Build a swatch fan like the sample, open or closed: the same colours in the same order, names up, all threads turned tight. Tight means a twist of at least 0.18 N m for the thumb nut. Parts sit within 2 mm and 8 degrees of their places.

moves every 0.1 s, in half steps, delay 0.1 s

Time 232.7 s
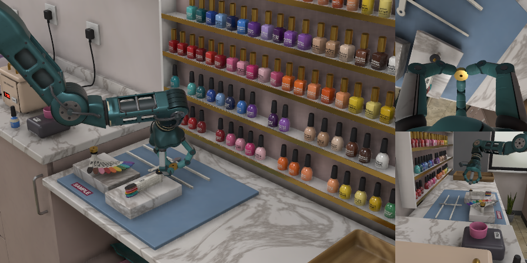C526 R479702612513599507569495428022t500481637i517510636m484509637e419638579

R467510526487458518500t500502499i498497498m502497498
R475510519491468513500i498497498m503497498
R482508512494478508500i498498499m502497499
R491504506i498498499m502497499
R496502502499498502500i498498499m502497499
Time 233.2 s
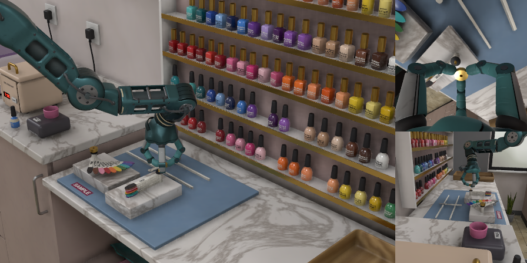C526 R472704617500600500588500453022t500481637i517510636m483510637e427631587

R500500500i498497498m502497498
Ri498497498m502497498
Ri498497499m502497498
Ri498498499m502497498
R498500503i498498499m502497498
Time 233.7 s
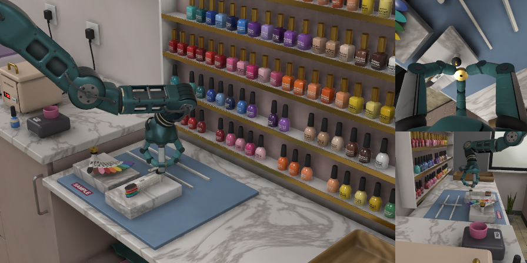C526 R472705617500600500588500453022t500481637i517510636m484510637e427631588

R492502509i498497498m502497498
R486504513i498497498m502497498
R488506514i498497498m502497498
R490508510i498497499m502497499
R494508505i498498499m502497499
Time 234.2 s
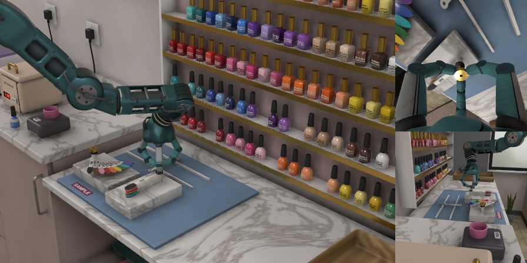C526 R470706620500600500588500453022t500481637i517510636m484509636e426632588

Ri498498499m502497499
R500502500i498497498m502497498
Ri498497498m502497498
Ri498497498m502497498
Ri498497499m502497499
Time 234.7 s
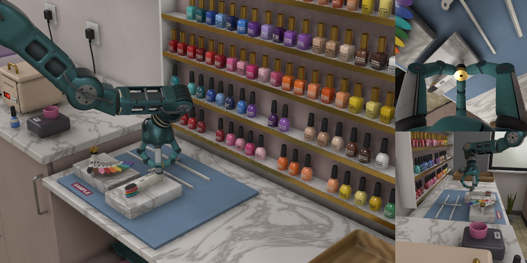C526 R469707620500600500588500453022t500481637i517510636m484510637e425632589

R500500500i498498499m502497499
R500502500i498498499m502497499
R500504500i498497498m502497498
R500504500i498497498m502497498
R500504500i498497498m502497498
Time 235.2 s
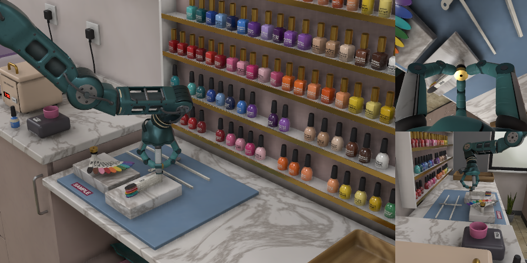C526 R469707620500600500588500453022t500481637i517510636m483510637e426632589

Ri498497498m502497498
Ri498498499m502497498
Ri498498499m502497498
Ri498498499m502497498
Ri498497499m502497499
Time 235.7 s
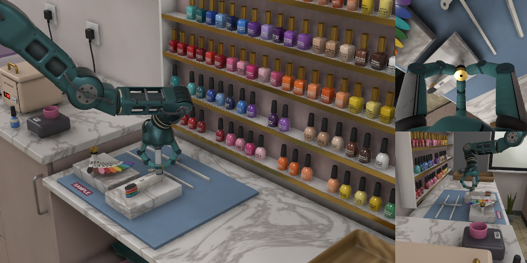C526 R469708620500600500588500453022t500481637i517510636m484509637e426632589

R500502500i498497499m502497499
R500504500i498497498m502497498
R500504500i498497498m502497498
R500502500i498497498m502497498
Ri498498499m502497499
Ri498498499m502497499
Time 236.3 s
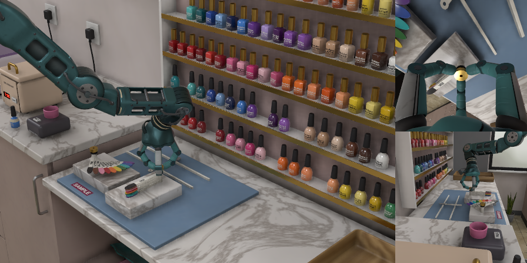C526 R469708620500600500588500453022t500481637i517510636m483510637e426631589

Ri498498499m502497499
Ri498498498m502497498
R500500500500518500500t500503498i496496497m504496497
R500502500498562499500t500504498i495495496m506495496
R500502500498602499500i495495496m506495496
R500500500501622498500t500504498i495495497m506494496
R500500500501626498500i494495496m507494495
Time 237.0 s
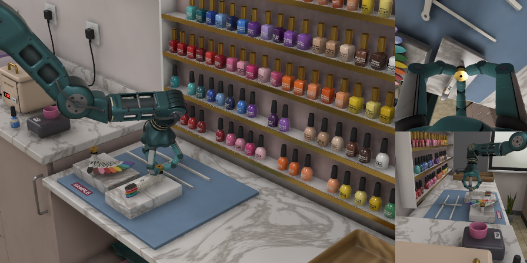C526 R469708620500600499565499424021t500481636i516509636m484509636e420636585

R500500500501626498500t500505497i493494496m507493495
R500500500501616498500t500503498i496496497m504496497
R500500500501592498500t500501500i499499500m501499500
Rt500499500i501500500m499500500
R500500500500470500500t500498500i502501500m499501500
